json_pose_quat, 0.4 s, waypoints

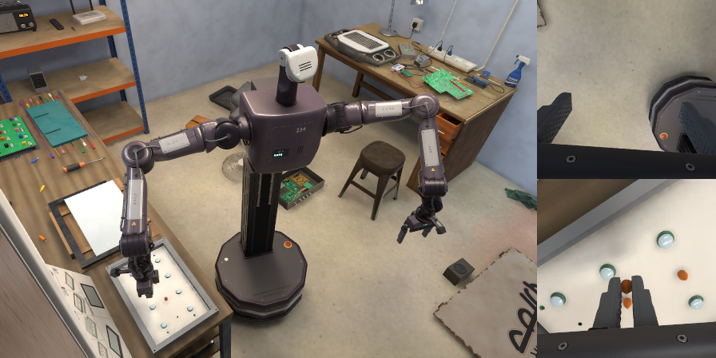R 361 -571 834, 0 0 -100, -100 9 0, 10. L 440 457 896, 0 0 -100, 0 -100 0, 110. Base. Camera 1112 -472 2069, -67 28 -69, 32 95 7
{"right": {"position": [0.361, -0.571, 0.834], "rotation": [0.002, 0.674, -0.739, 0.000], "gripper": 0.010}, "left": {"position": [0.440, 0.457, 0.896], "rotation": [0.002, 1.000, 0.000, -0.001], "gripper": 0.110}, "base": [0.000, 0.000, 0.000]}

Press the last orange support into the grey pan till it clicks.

{"right": {"position": [0.360, -0.571, 0.834], "rotation": [0.001, 0.674, -0.739, 0.000], "gripper": 0.000}, "left": {"position": [0.439, 0.457, 0.896], "rotation": [0.001, 1.000, 0.000, -0.001]}, "base": [0.030, 0.039, 0.097]}
